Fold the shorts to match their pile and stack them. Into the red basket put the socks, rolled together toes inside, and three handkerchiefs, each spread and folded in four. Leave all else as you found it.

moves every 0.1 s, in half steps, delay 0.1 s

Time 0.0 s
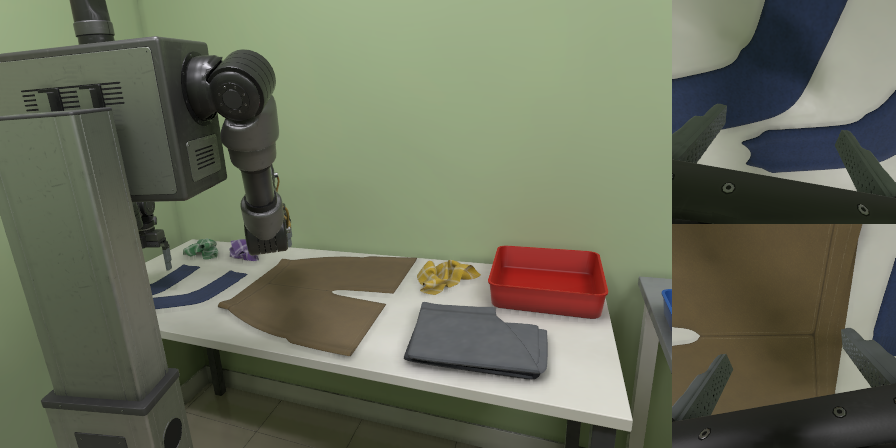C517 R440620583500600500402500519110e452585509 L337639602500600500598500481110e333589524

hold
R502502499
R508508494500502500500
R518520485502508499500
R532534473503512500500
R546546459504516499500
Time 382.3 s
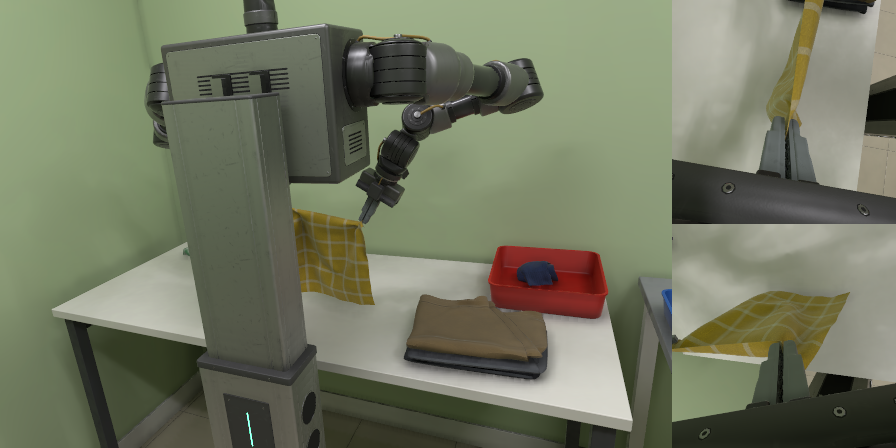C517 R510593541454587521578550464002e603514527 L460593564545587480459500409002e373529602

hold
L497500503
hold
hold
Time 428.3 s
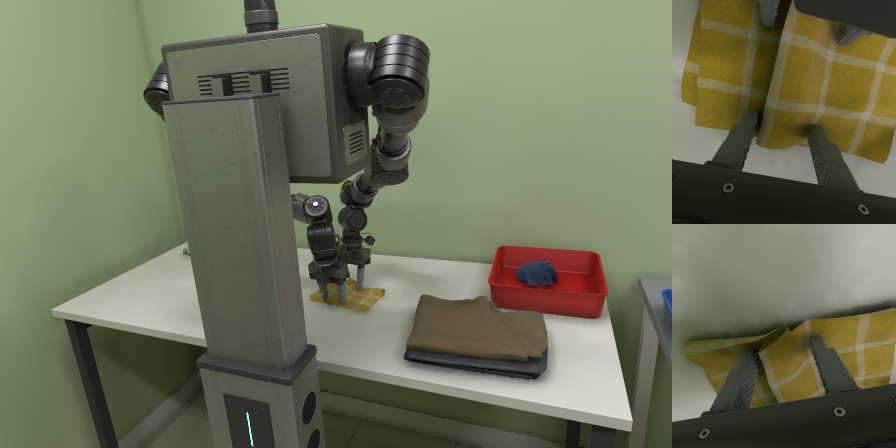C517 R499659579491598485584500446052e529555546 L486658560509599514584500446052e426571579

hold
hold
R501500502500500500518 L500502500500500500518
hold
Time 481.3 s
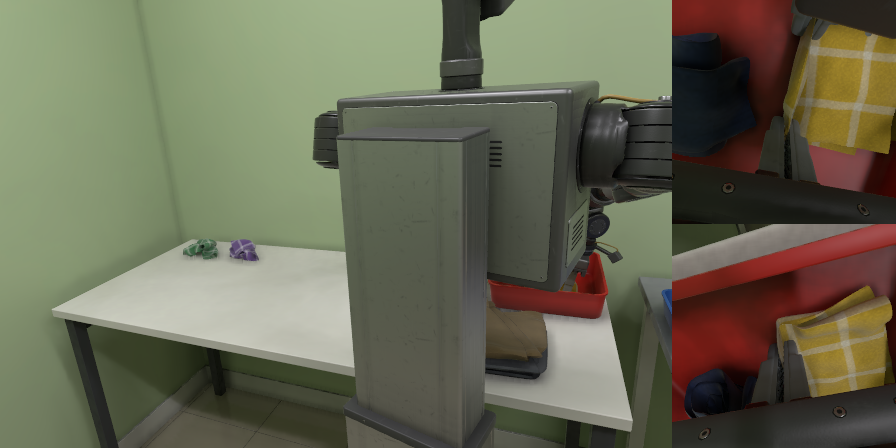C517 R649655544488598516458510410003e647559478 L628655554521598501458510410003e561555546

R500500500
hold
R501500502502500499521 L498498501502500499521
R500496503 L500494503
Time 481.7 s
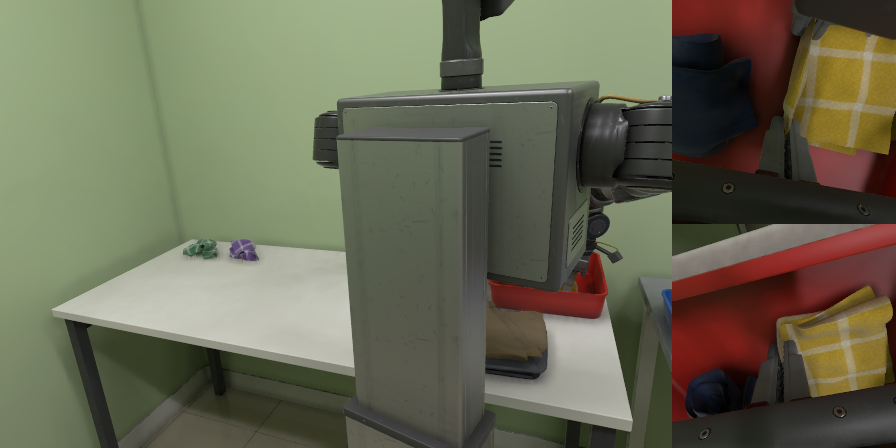C517 R649655544489598517458510410005e647559478 L628655554521598501458510410003e561555546

R503492503504500499500 L501494504503500497500
R500494503
hold
hold
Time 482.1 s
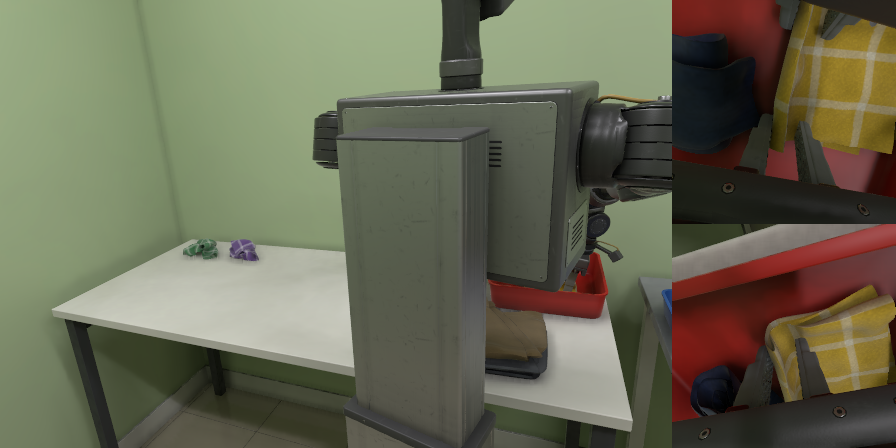C517 R650654545489598518458512410024e649558477 L629654555522597503459512410024e560555547

hold
hold
hold
hold
R504490507 L505488506
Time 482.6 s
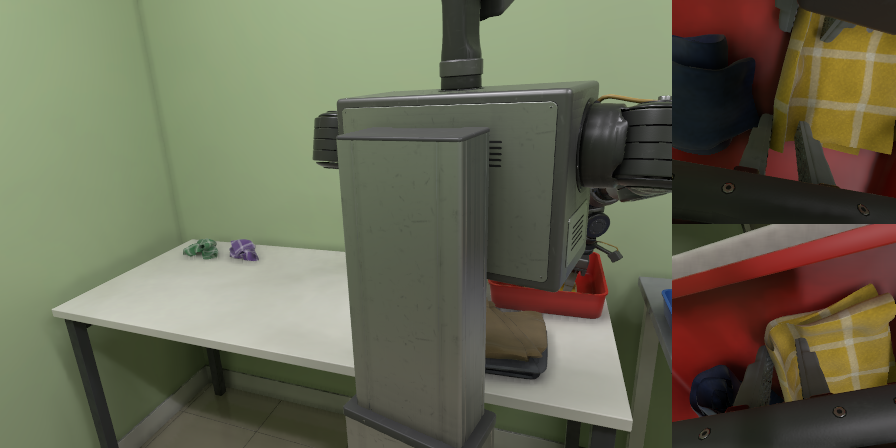C517 R650654545489598518458512410024e649558477 L629654555522597503458512410024e560555547

R507478515503500497500 L507478515504500499500
R508468519507500496500 L510468521507500496500
R510464515507500496500 L507466518507500496500
R506460510506500498500 L506460510506500498500
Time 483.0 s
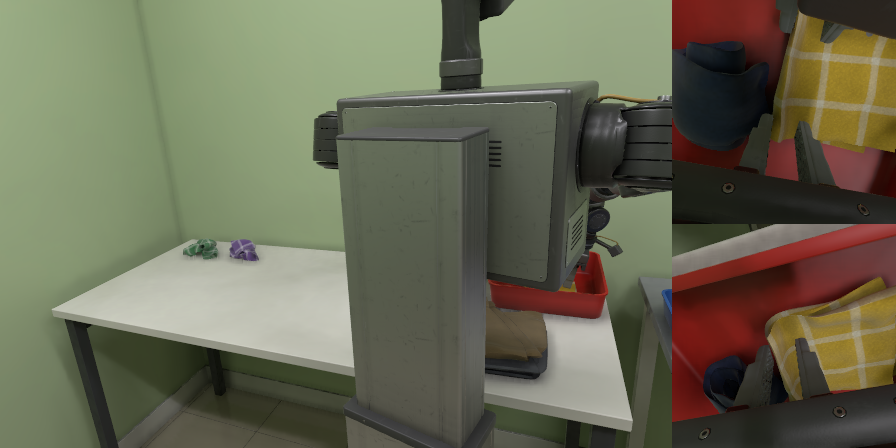C517 R651649548491597522459516410024e651555477 L630649558524597506459516410024e560551548

R504458505 L502458506
R501456502 L498458501e495464512
R498458501 L500458500
R499474498 L499472498
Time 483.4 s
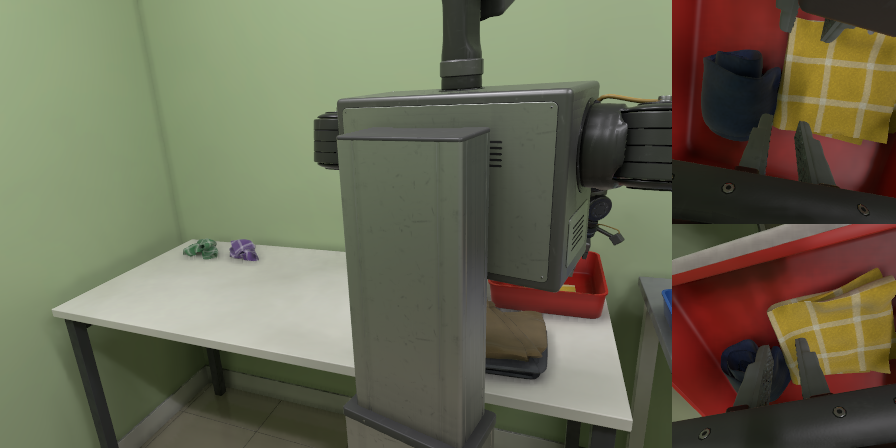C517 R651641549491597523459518411024e656550476 L631641558524597508459517411024e559545551

R499490498
hold
hold
hold
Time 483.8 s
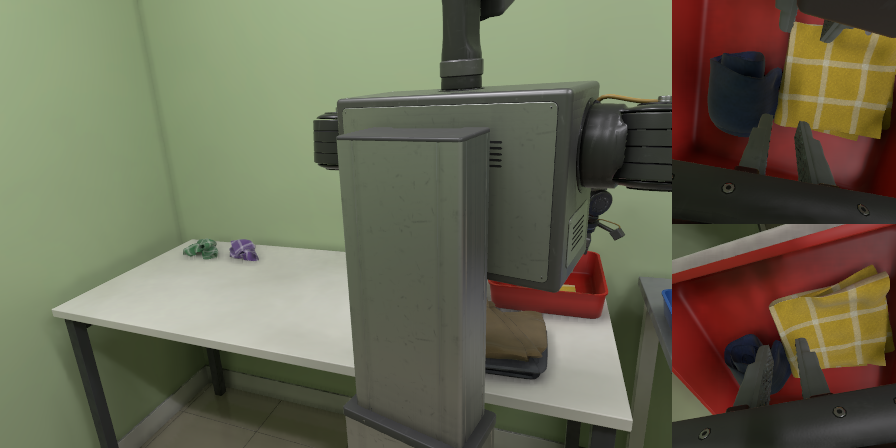C517 R651640549491597523459517411024e656549476 L630640558524597507459517411024e559544551

hold
hold
R497500500
hold
hold
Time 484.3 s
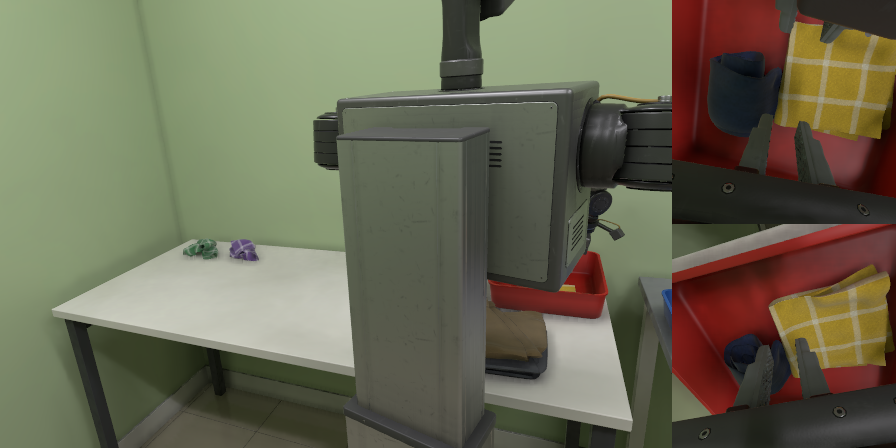C517 R651640549491597523459517411024e656549476 L630640558524597507459517411024e559544551

R500498500
hold
R500496500e500488503 L500496500
R500486500e500478503 L500486500e502486499
R500470500e498466501 L500470500e502470499
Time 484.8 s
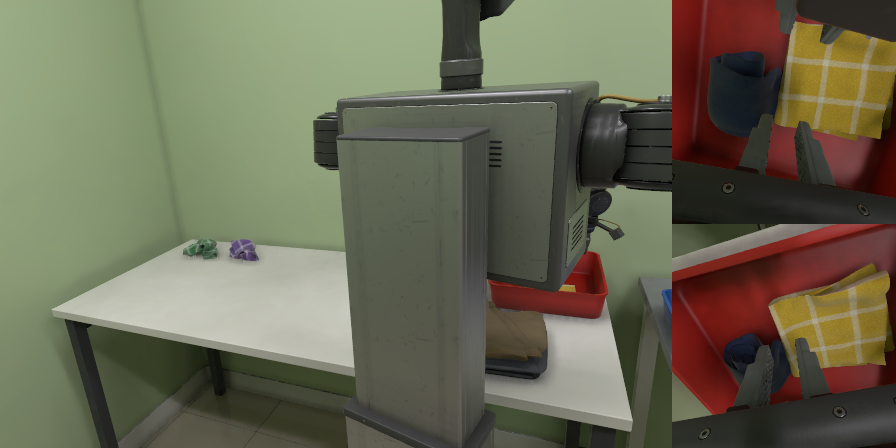C517 R651639549491597523459517411024e656547476 L630639558524597507459517411024e559543551

R500454500e498456501 L500454500e500454500
R500444497e500446500 L499444498e500446500
R499434498e504440499 L499436498e498440504
R500438500e504442499 L500438500e500442503
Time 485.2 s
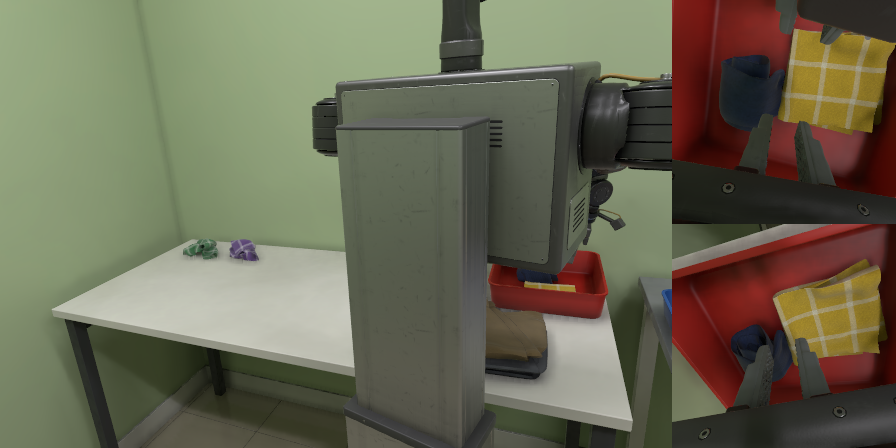C517 R651630549491597523459517411024e656537476 L630630558524597507459517411024e559533551

R500446500e500448500 L500446500e500448500
R499452498e498452501 L500450500e500452500
R500454500e498452501 L500454500e500454500
R500454500e498454501 L500454500e500454500
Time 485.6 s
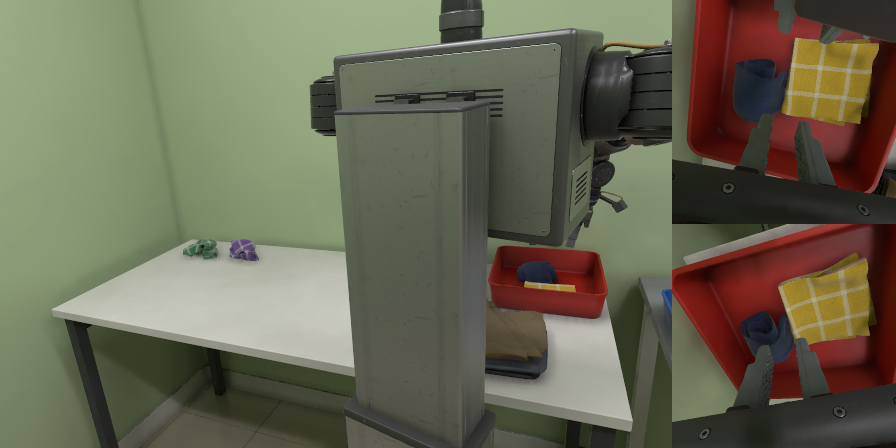C517 R651619549491597523459517411024e657527476 L631619558524597507459517411024e559522552

R500454500e498454501 L500456500e502454499
R499462498e496460501 L500462500e503458497
R500474500e494470502 L500474500e503470497
R500490500
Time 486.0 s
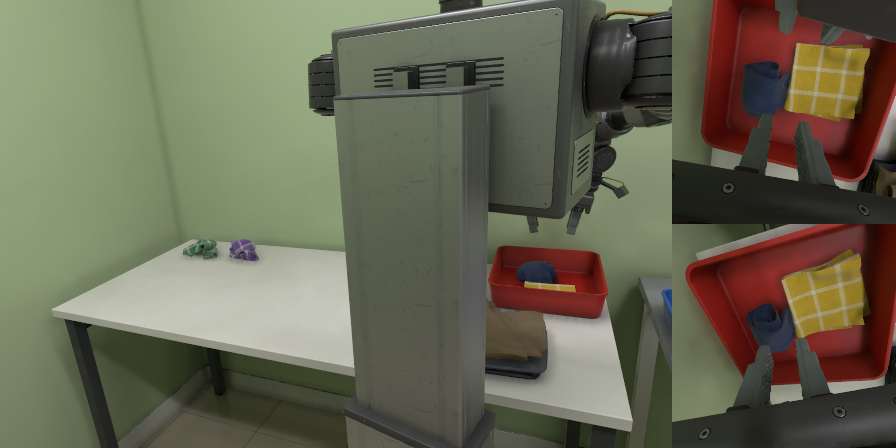C517 R651611549491597523459517411024e656520476 L631611558524597507459517411024e559516551

R500498500
hold
hold
hold
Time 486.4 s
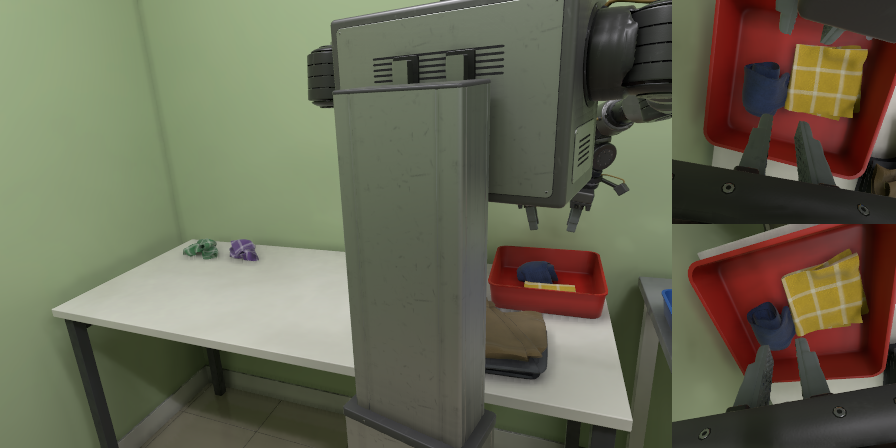C517 R651610549491597523459517411024e656519476 L631610558524597507459517411024e559514551

R495500463502504512512 L464502494504502502516
R492500428505506522500 L427508488510506502500
R496498402509508529500 L406510485514508501500
R490496401510508531500 L411508481514508501500
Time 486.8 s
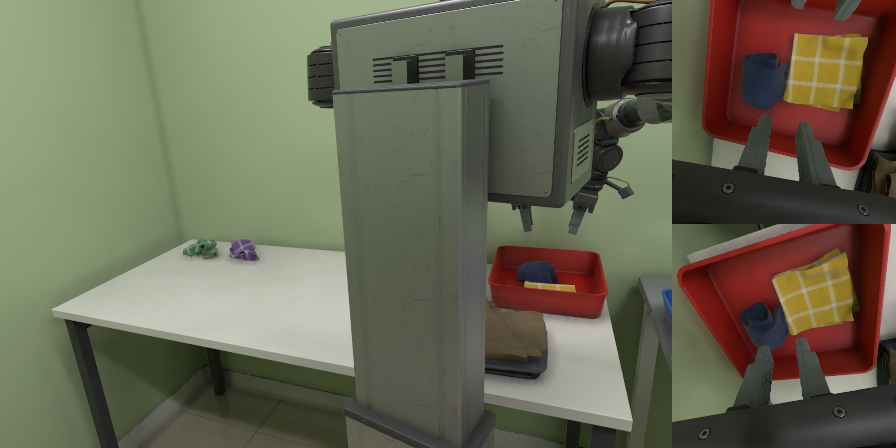C517 R650610541484595525455515412031e670521463 L622611557523597511456520412039e551513557

R490498398509508532500 L408510483513508503500
R489498402509508532500 L406510485513508503500e449490530
R490498404509508532500 L406512488513508503500
R491498406507508530500e549522381 L408512486513508503500
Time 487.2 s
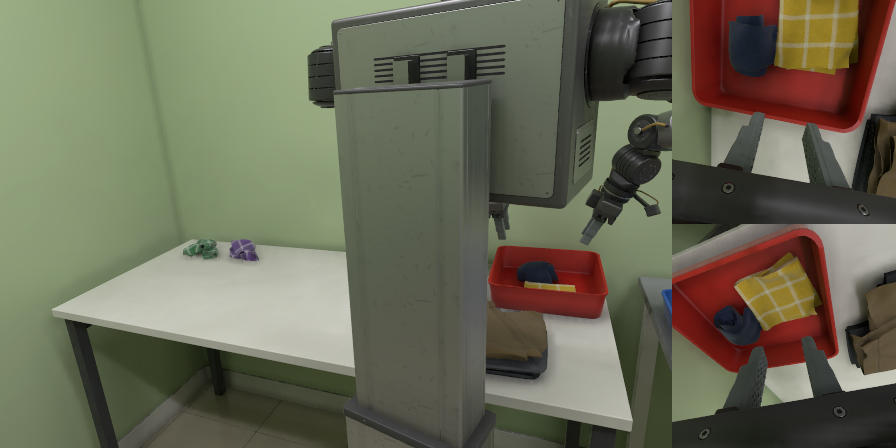C517 R649610523468589531448511415036e682526445 L606613554523596518452527417040e542513562

R491498403507508530500e539520378 L406512485514508504500
R491496403509506532500e530518381 L408510483514508504500
R491498403509506532500 L411510484513508503500
R492498410509506529500 L413512484511508504500
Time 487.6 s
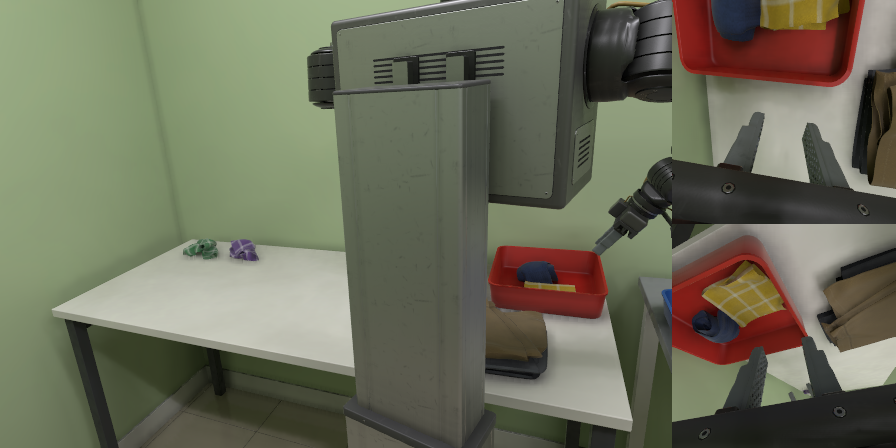C517 R647609502451578539442504419036e691531416 L585615551523594526446535423040e531513567

R495498441505506519500 L443508491
R496498477 L477502498503502500500
R499500498
hold
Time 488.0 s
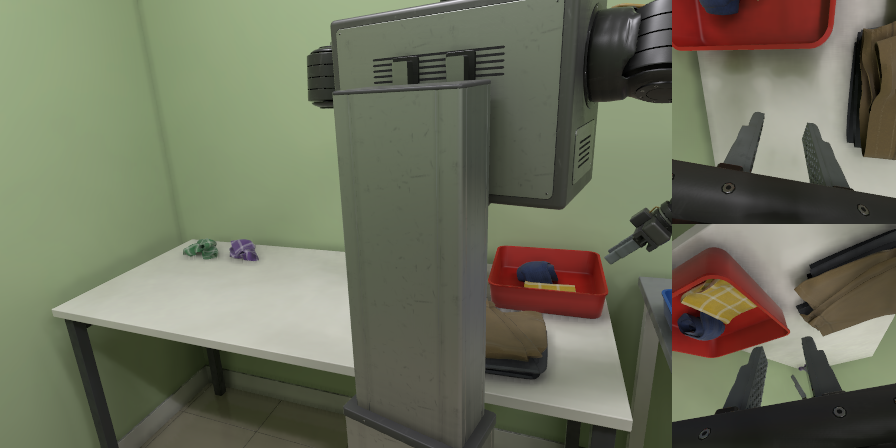C517 R646609492444571543439500421036e692532406 L576616549523593530444537426040e528514568

hold
hold
hold
R500500497 L497498497
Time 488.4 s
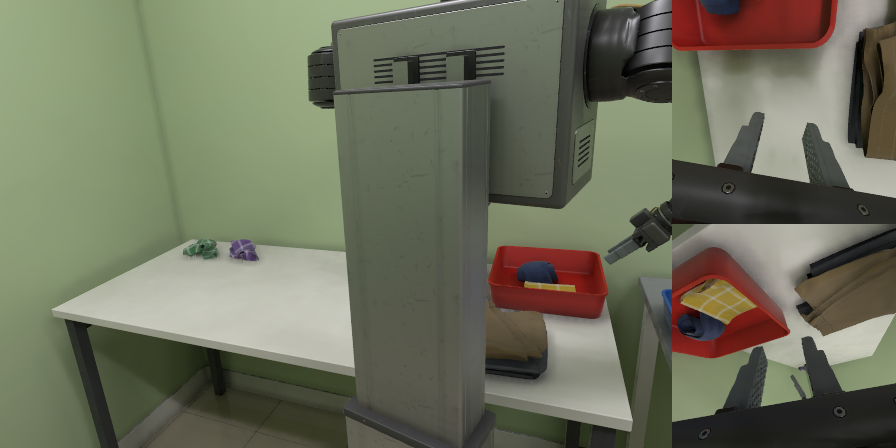C517 R646609493444571543439500421036e692532406 L576617549523593529444537426040e528514568

hold
hold
hold
B496500500
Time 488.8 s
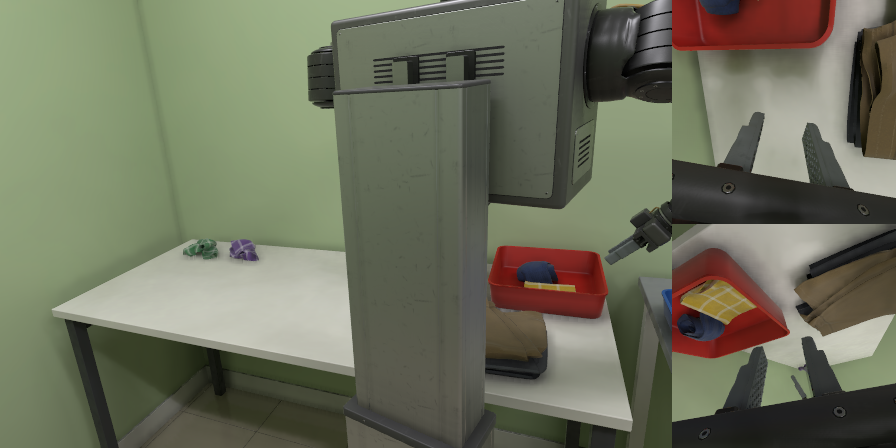C517 R646609492444571543439500421036e692532406 L576616549523593529444537426040e528514568

B484500500
B469500500
B462500501
B467500501
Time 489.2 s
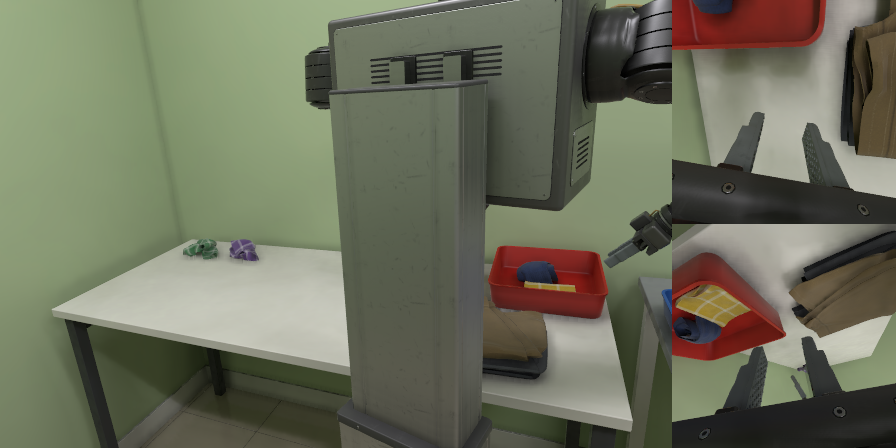C517 R643610488444571543439499421036e688532401 L573617545523593529444537426040e524514563

B482500501
B494500503
B501500507
B501500514
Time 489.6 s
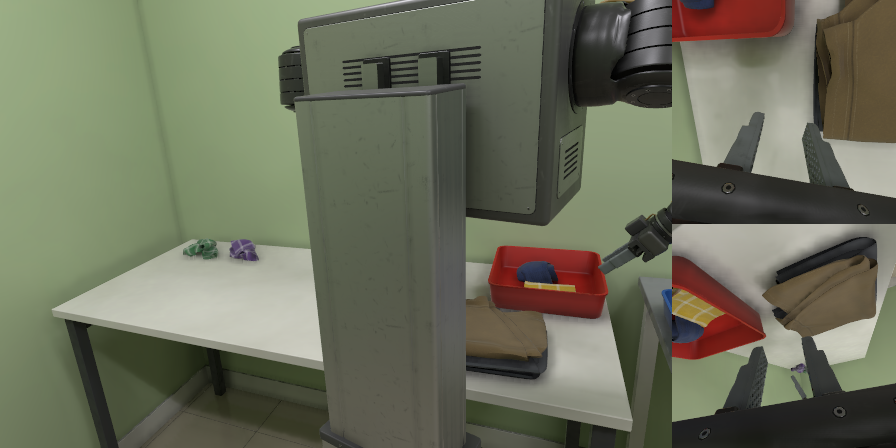C517 R635608479445571543439501421036e683532394 L565615535523592530444538426040e518514556

B501500521
R491492492 B500500527
B500500533
B499500540
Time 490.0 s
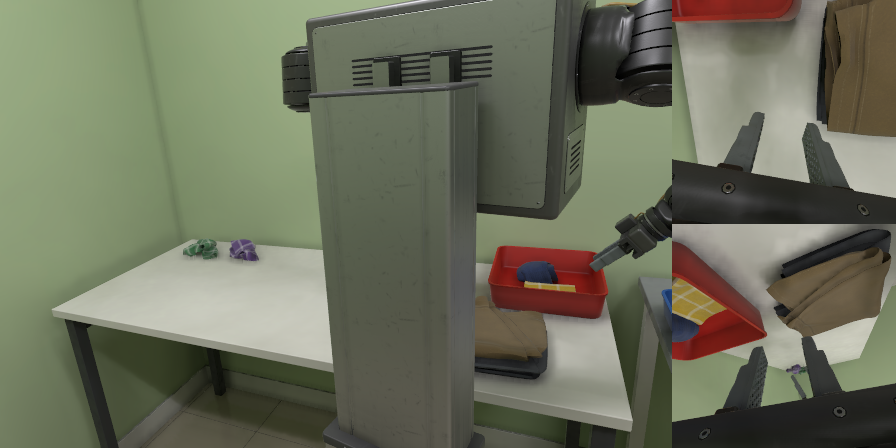C517 R632609487441571539444500417036e684532407 L558616539521593531449538422040e507514555

L502504506 B500500547
R502502506 B500500552
R498498501500498500500 B500500556
R495496497 B500500562
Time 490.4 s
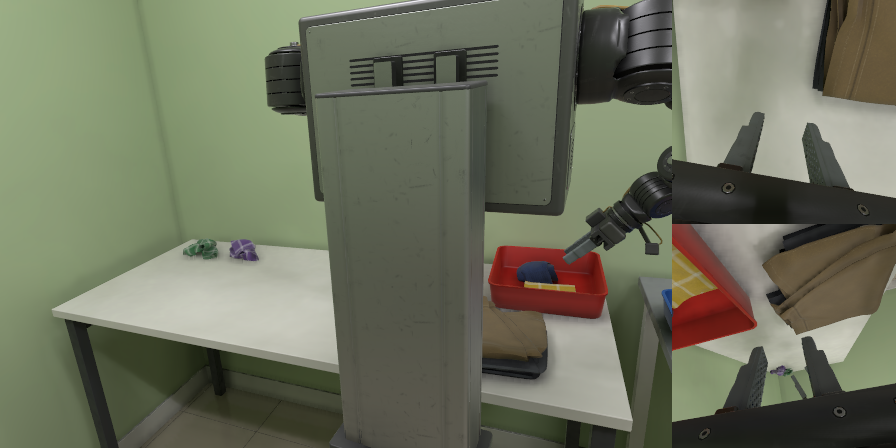C517 R621609501436571530456499410036e683532429 L541617542516593533460537416040e486514549

R495498497 L495498497 B500500567
B500500572
B500500576
B500500579
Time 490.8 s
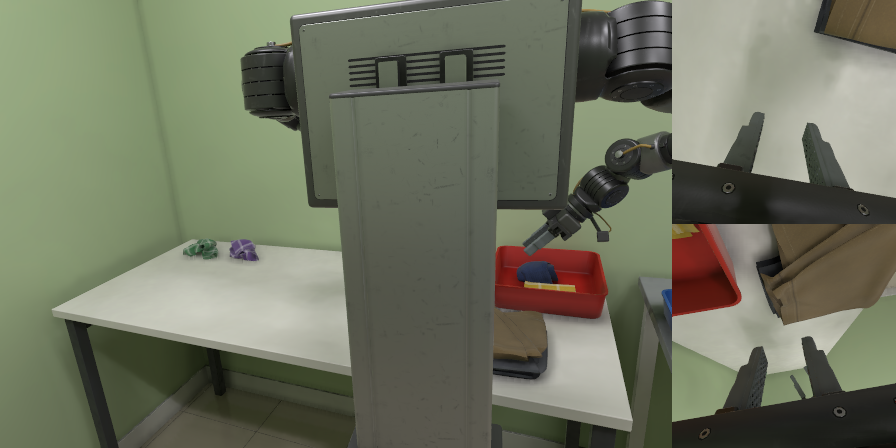C517 R604609515432571519473500404036e679532452 L518616541510593536475537411040e466514541

B500500581
B500500585
B500500586
B500500589
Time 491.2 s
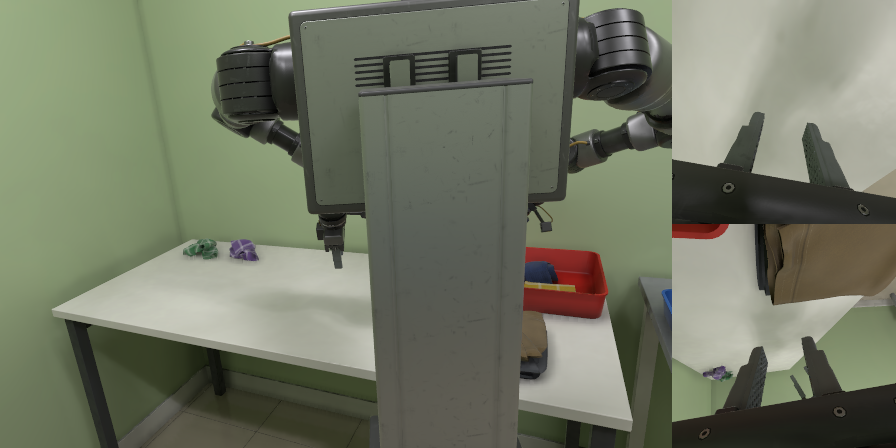C517 R575609530430571500499500400036e661532494 L485617533501593537499537407040e432514516

B500500588
B500500589
B500500589
L499498498 B500500590
